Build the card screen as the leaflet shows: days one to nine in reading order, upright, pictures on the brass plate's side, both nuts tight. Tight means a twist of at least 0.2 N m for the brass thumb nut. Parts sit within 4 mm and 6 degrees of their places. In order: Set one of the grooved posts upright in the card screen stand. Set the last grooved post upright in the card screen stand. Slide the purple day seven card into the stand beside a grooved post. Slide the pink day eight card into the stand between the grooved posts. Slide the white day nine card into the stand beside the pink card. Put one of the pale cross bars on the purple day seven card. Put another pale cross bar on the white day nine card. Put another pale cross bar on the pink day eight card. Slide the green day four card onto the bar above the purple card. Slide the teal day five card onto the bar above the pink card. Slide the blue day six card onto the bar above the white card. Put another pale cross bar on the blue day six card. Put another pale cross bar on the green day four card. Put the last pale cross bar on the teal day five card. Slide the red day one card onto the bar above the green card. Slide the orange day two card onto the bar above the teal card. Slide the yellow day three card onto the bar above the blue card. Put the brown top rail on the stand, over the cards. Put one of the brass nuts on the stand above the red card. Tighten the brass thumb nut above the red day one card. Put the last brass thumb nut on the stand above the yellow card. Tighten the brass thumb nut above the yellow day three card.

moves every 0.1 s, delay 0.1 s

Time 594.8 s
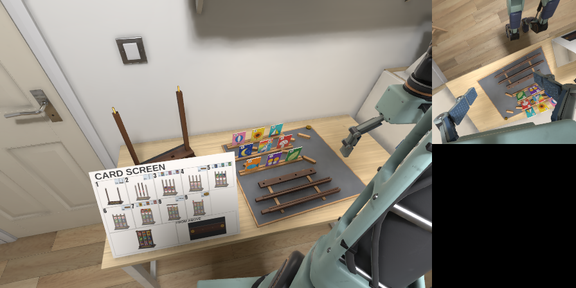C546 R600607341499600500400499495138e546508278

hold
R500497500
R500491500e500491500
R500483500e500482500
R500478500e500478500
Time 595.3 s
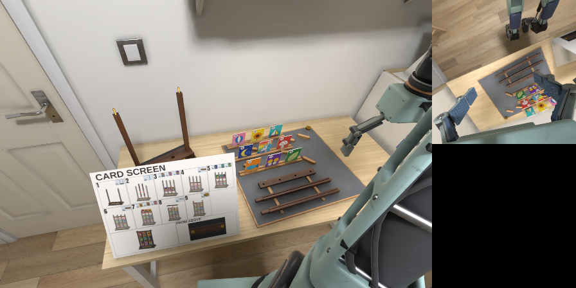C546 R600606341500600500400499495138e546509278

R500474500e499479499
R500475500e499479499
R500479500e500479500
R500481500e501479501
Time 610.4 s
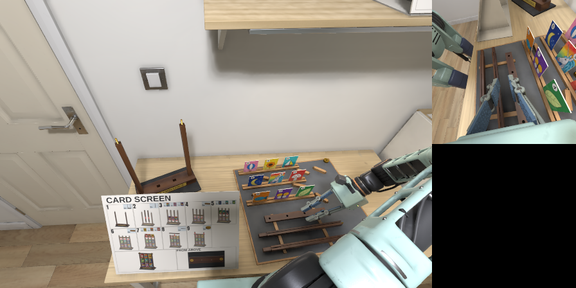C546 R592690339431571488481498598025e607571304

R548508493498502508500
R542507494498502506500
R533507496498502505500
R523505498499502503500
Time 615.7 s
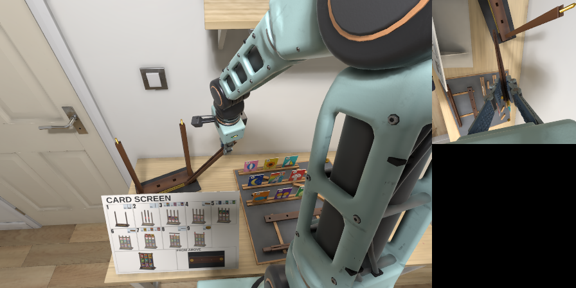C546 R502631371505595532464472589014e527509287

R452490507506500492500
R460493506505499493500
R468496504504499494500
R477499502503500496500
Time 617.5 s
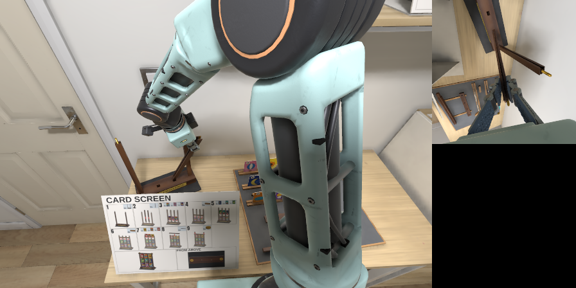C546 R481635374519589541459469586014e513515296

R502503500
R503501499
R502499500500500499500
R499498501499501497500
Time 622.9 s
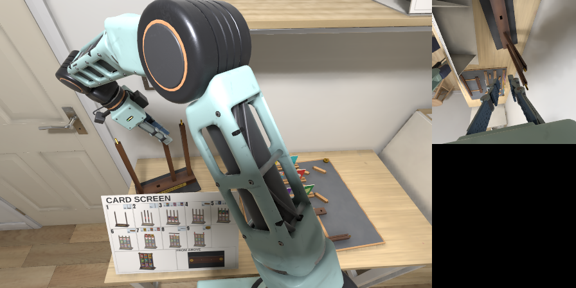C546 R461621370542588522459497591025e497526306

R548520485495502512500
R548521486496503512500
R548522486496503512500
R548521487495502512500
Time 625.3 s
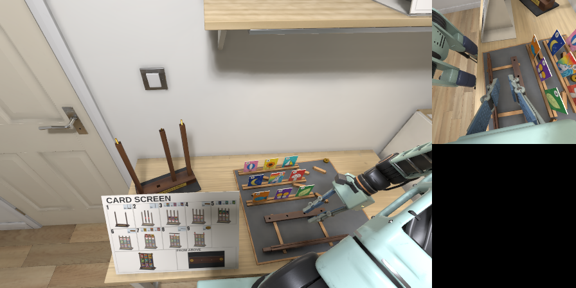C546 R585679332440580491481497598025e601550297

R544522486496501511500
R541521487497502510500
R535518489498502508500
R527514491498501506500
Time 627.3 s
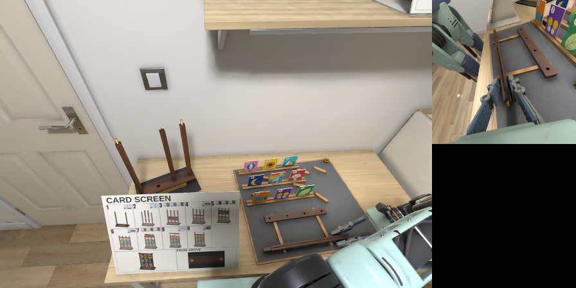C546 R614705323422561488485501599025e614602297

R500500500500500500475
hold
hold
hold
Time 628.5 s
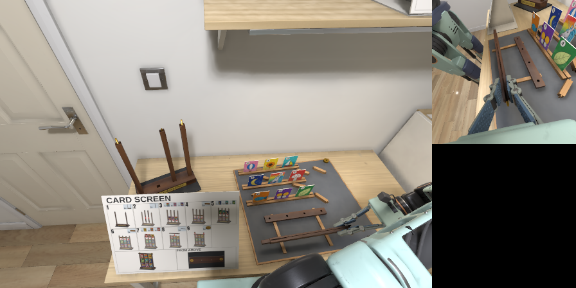C546 R611691329426567490485498599014e614583296

R477467539505499492500
R476468538505499491500
R474468536505500491500
R471469534505500492500
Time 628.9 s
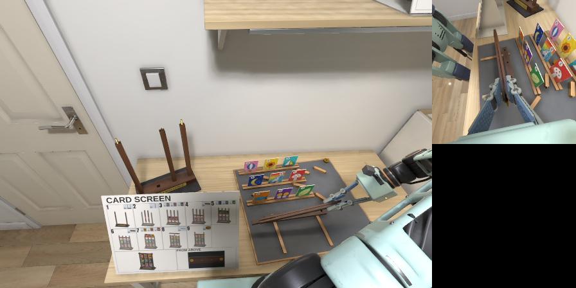C546 R600674346438578495483493598014e603556300

R466471531505499492500
R462473527505499491500
R457474521506500491500
R453476516506500491500e467463494
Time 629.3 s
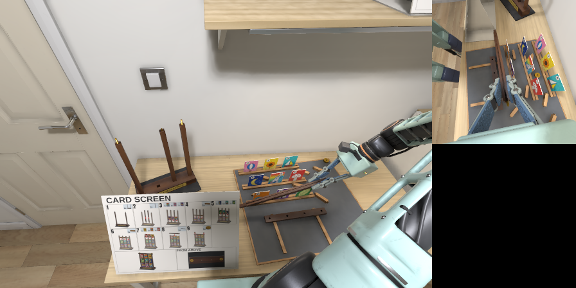C546 R587663358448585500481488597014e593543302

R451480510505499492500
R449482506505499492500
R449484503505499492500
R448484501505499492500
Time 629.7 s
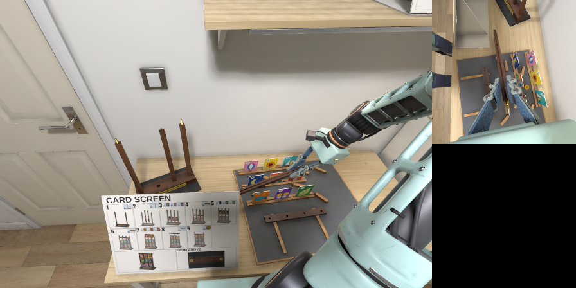C546 R566654363460592508479483596014e576527299

R448485501505499491500
R448485502505499491500
R447484502505499492500
R448484502504499492500
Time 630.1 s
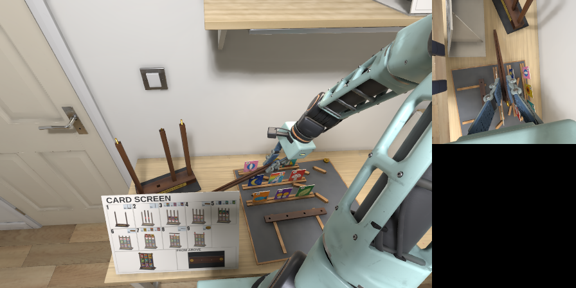C546 R543648363474595515475478594014e557515294

R448484503505499492500
R447484503505500492500
R448484502505500492500
R447483502505499491500
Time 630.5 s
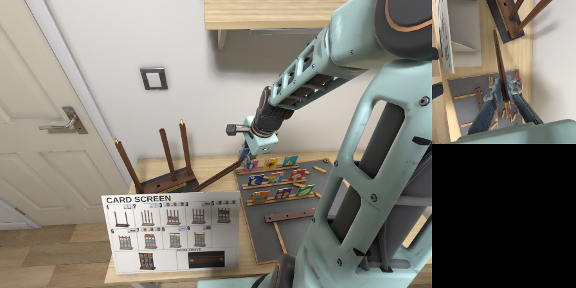C546 R521641364487597522471475592014e539510289

R447483502505499492500
R448484501505500492500
R448485500505500492500
R447487501505500492500e479504509
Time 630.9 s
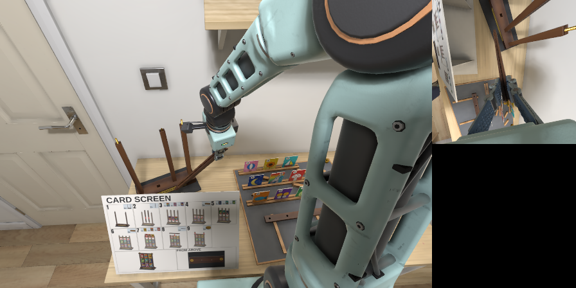C546 R498634365500596529466473590014e526509285

R448490502505500492500e478507515
R451494502505500492500e475510517
R459497501505499494500
R467498501504499496500
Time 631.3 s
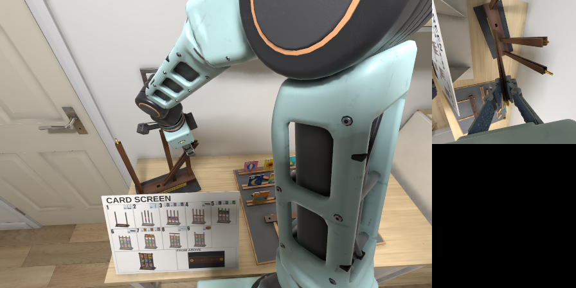C546 R474629366514592537461471588014e514513292

R477499501502500497500
R485500500501500498500
R492501500
hold
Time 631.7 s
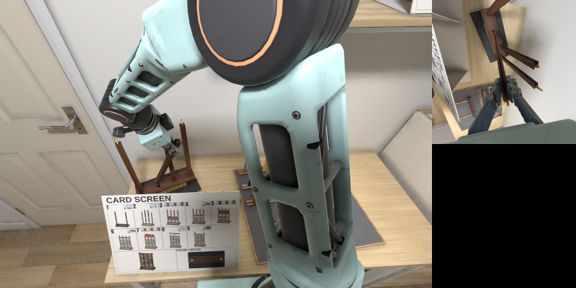C546 R465629366518590540460470586014e509515294

R500500500500500500500
R501500500
hold
hold
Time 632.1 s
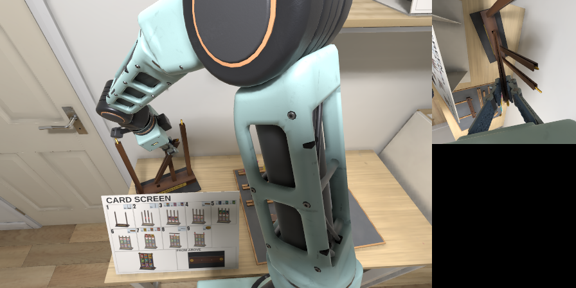C546 R464629366518590540460470586014e508515295

hold
R500506500500500499500
R500512500
R500514500
R501511500501500500500
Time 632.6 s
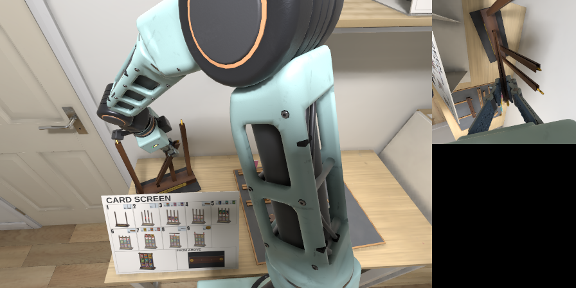C546 R464631366519590540459470586014e507516296

R501507500
R500506499
R501504499
R502501499
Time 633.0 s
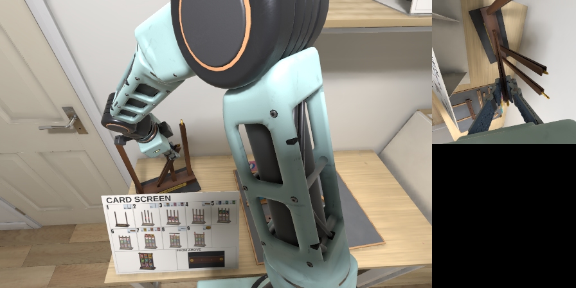C546 R465635366519589541459469586014e506517297

R502499500499500499500
R499498501499501498500
R490496503498501494500
R480493506497501491500
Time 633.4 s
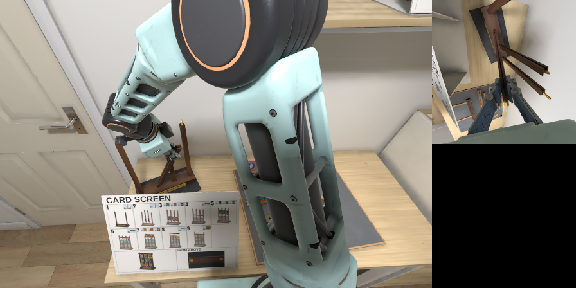C546 R465635366520589540460471587014e505517297

R472493509497501489500
R467493511496501487500
R465494512496502486500
R465497513496502487500
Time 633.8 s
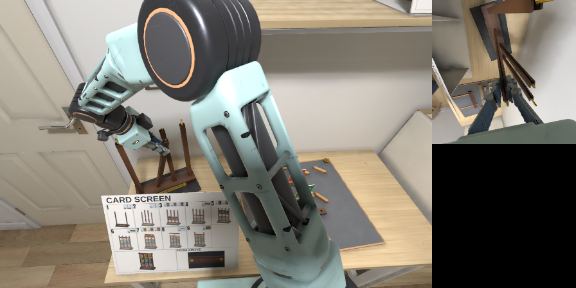C546 R454632370536587534457483589014e493527306

R468500512496501488500
R472502510497500490500
R478504508498500492500
R484504506499500494500
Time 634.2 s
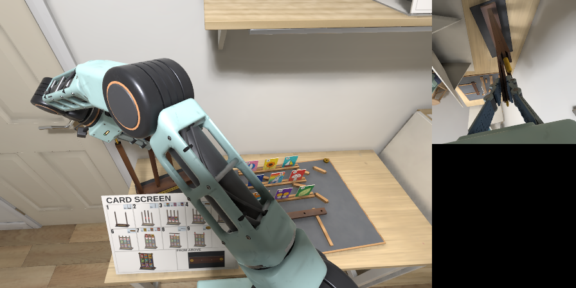C546 R440631374552581527458497591014e475548312

R492503504
hold
hold
hold
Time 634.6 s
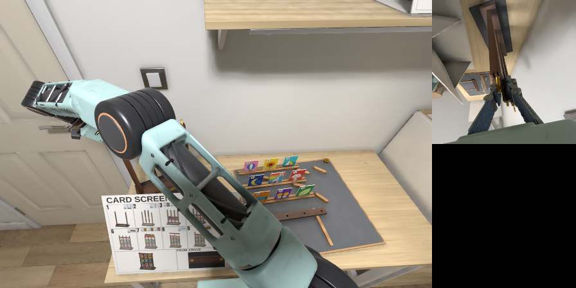C546 R436633376557578526458501591014e469558313

R499504501
R499508501
R499509500
R499508500
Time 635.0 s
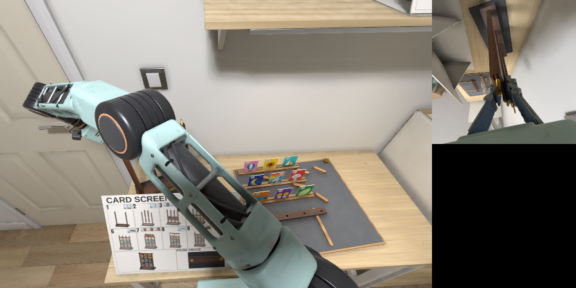C546 R435634376557578526458501591014e469558314

R499506500
R499505501
hold
R500503500
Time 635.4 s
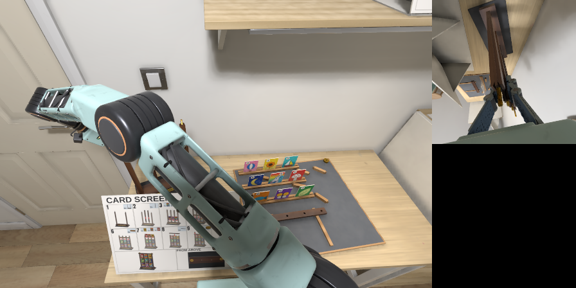C546 R435636376557578526458500591014e468560314

hold
hold
R500500500500500500500
hold
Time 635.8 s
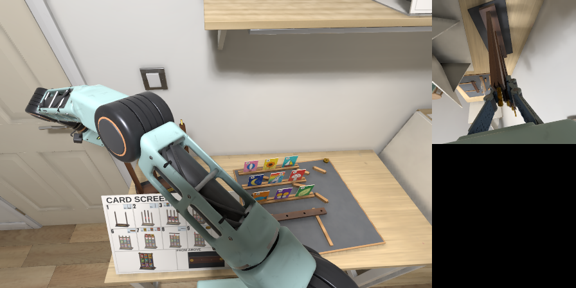C546 R435636376557578526458500591014e468560314

hold
hold
R500500501500500500514
R500500501500500500509
hold
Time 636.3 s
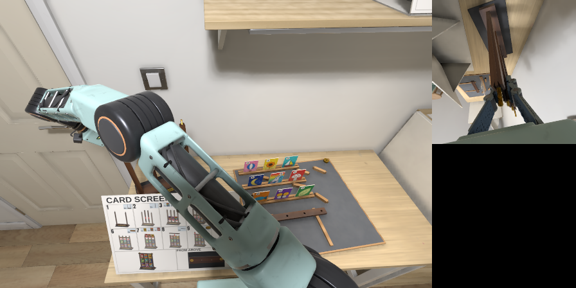C546 R435636376557578526458500591014e468559314

R500500500
hold
hold
hold
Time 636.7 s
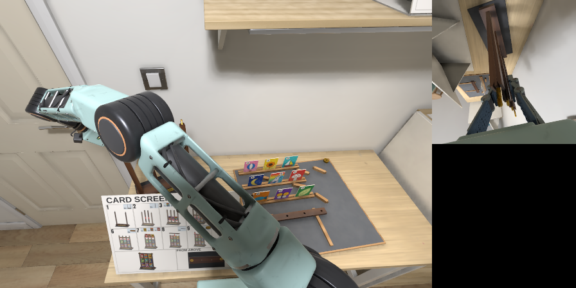C546 R435637376557578526458500591023e468559314

hold
hold
hold
hold
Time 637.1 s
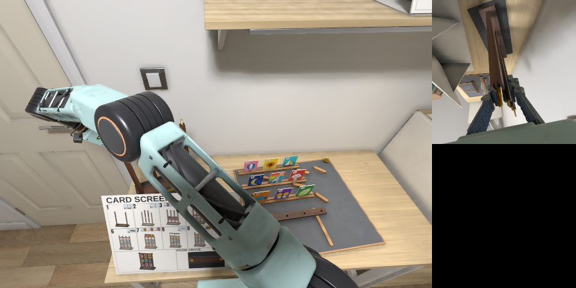C546 R435636376557578526458500591023e468559314

hold
hold
hold
hold
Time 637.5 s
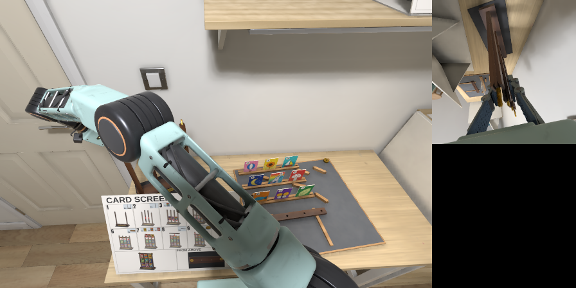C546 R435636376557578526458500591023e468559314

hold
R495490498499500500503
R490479495
R485467492
R486460490500500501496
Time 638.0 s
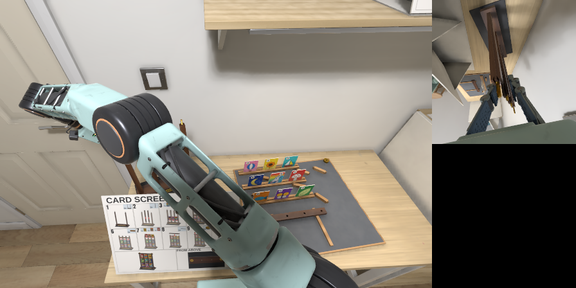C546 R433632375557578526458501591026e467560313

R504464489499501502500
R526472489499502504500
R543488491499503505500
R549503492498503506500
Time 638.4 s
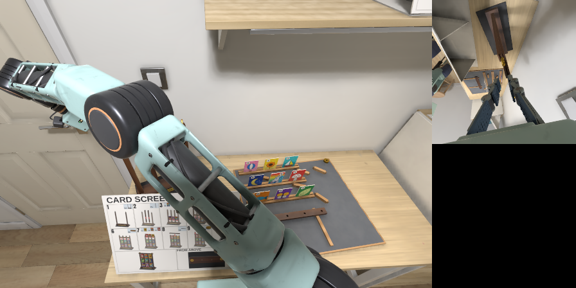C546 R435617371554580525459500591022e472549309

R548514494497503507500e545461499
R549518496497503507500
R549519497497503506500
R548520497497503506500
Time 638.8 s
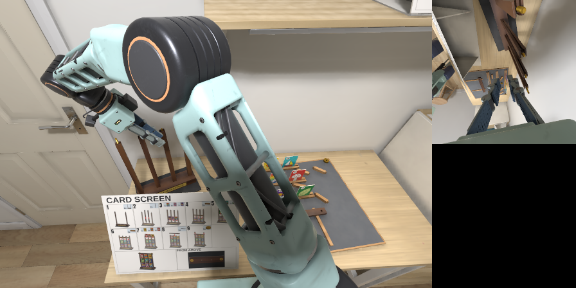C546 R459623368546587520463498593022e495527307

R547521497497503506500
R547522498498503506500
R548522498498503506500
R547522498497503506500
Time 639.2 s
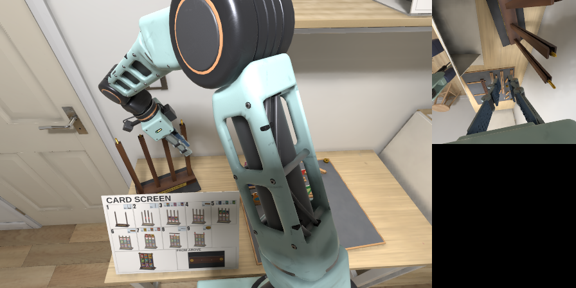C546 R477631367540590516467498594022e504522305

R547522499497503507500
R547523500498502507500e526494501
R547523499498502506500e525496503
R547523499498503506500e523499504
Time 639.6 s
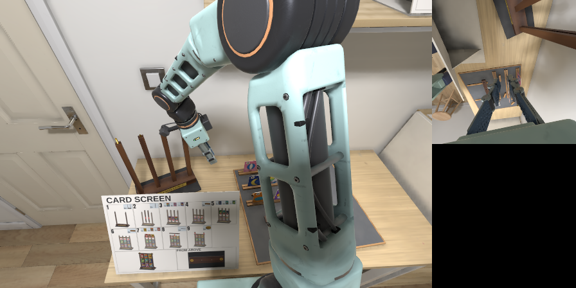C546 R498641367531595511471498596022e516518304

R547524499498503506500
R548523499498503506500
R547523499498503506500
R548523499498502506500
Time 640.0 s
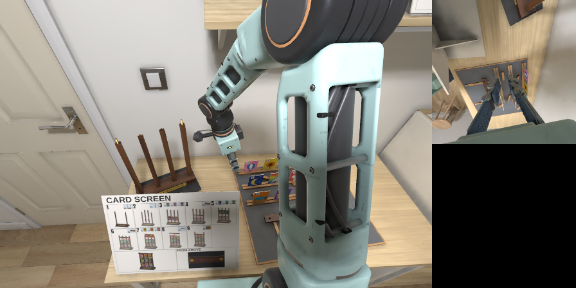C546 R521653366521598506476499597022e528519308

R547523499498502506500
R548523499498503506500
R547522499498503506500e538512511
R548522499499503506500e542514510
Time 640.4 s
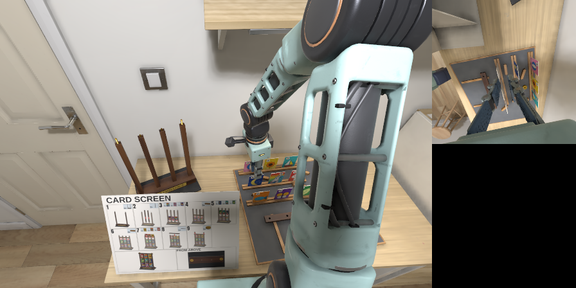C546 R539662366513599503479500598022e538521312

R546522498499503506500
R541520498499502506500
R535517499499502504500
R528513499499502503500
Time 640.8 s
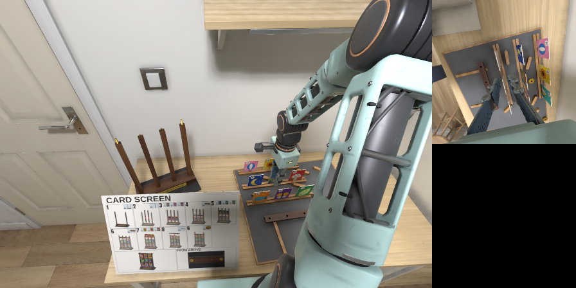C546 R558671365503600500483500598022e556528316

R520509500499501502500
R514507500
R507503500500500501500
hold
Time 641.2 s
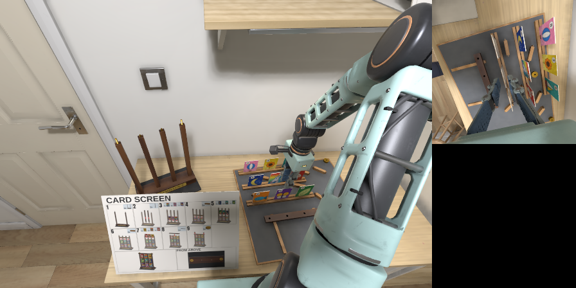C546 R568676365500600499484501599022e564533317

R500500500
hold
hold
hold
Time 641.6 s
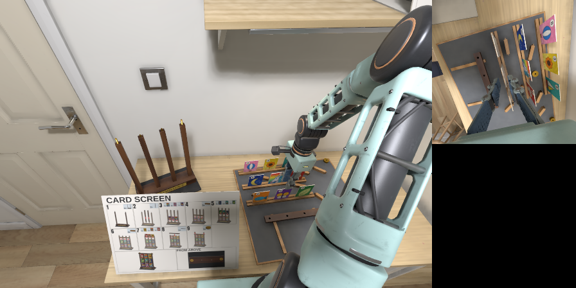C546 R568676365499600499485501599022e565533317

R501508500500501499500
R501517499501501499500
R501521499
R501519499501500499500
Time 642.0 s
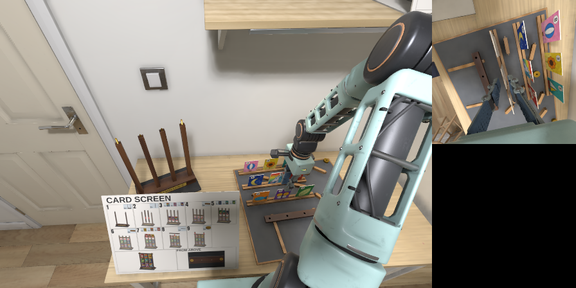C546 R569681364500600499485501599022e565535319

R501515500
R500510500
R501505501
hold
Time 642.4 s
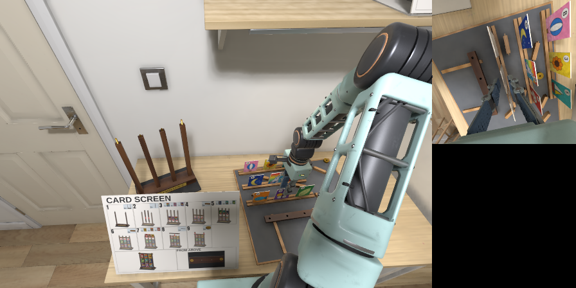C546 R569687365500600500485500599022e565539323

hold
hold
R500500499500500500478
hold
R500500500
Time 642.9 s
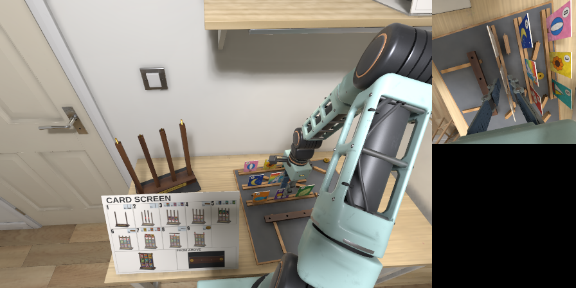C546 R569687364501600500485500599020e565539323

hold
hold
hold
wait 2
R500486500
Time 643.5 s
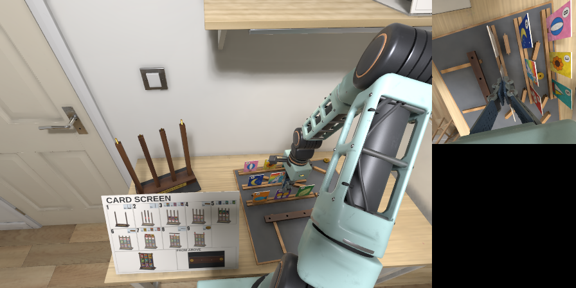C546 R569687365501600500485500599001e565539323

R498472501e499483484
R487463506e493479482
R475462510
R462466511499499500500
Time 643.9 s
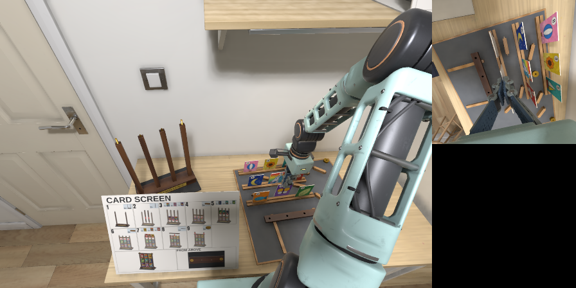C546 R567677366501600501485500599001e563533318

R454470509499498500500
R451474505499497500500
R450475502500497500500
R449476500500497501500
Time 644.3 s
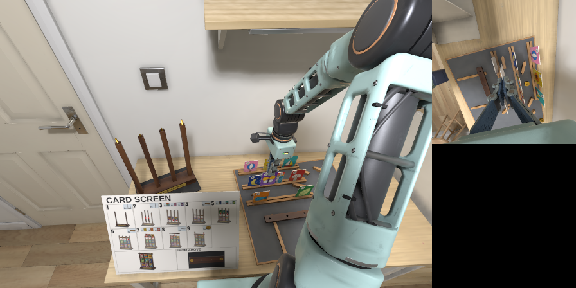C546 R549663369501600499483501598001e552525314

R449477498500497501500e481489491
R449477497500497501500e482491491
R450477496499497500500e481492491
R448477497499496500500
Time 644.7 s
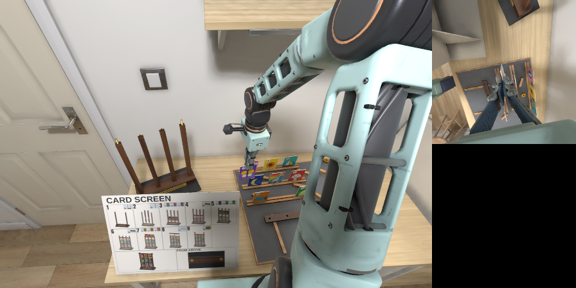C546 R524651368501600500478500597001e540519308

R448477497500496500500
R449477496500497501500
R450476495500497501500
R450475497500497501500
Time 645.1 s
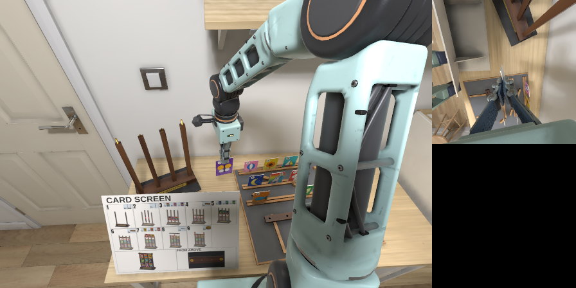C546 R505643367501600500473501596001e533517306

R451475498500497500500
R452473499500497500500e487502502
R452471501499497500500
R454470503499497501500
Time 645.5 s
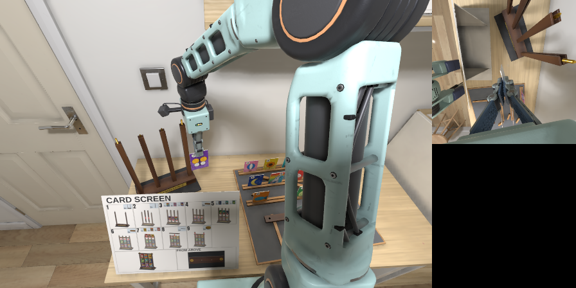C546 R483631366502600500469500595001e526516304

R454469504500497501500
R455467505501497500500
R455467506500497500500
R455468507500497501500
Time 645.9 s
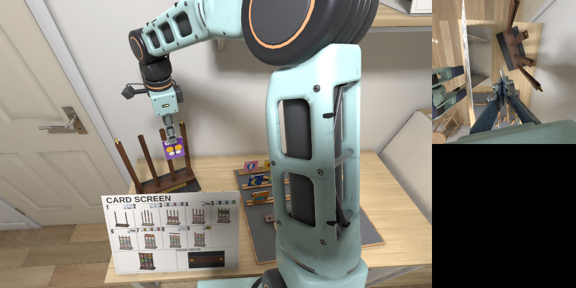C546 R463617368502600500465501593001e519519307

R456469507500497501500
R457470507500497500500
R458474508500497500500
R464481508
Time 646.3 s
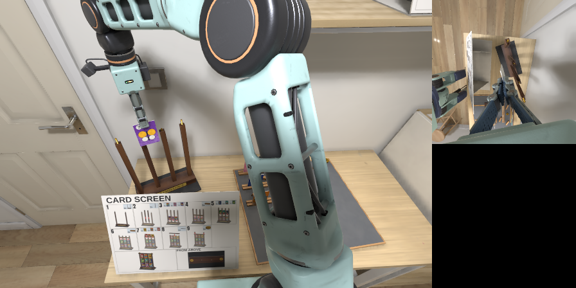C546 R441602371502600499460501591001e504528314

R471486507501498500500
R480491505
R486495503500500501500
R493498502
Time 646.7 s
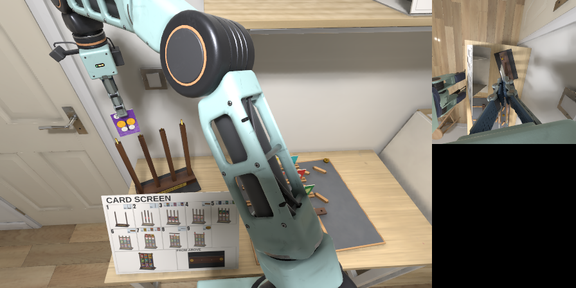C546 R431596373502600500457501590001e496534317

hold
hold
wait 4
R499500500
R498501499500499500500
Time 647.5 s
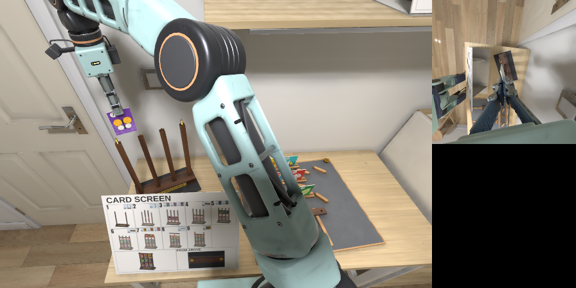C546 R429596373501600500458501591001e495536317

R498504499
R499507500
R500510500
R500512500
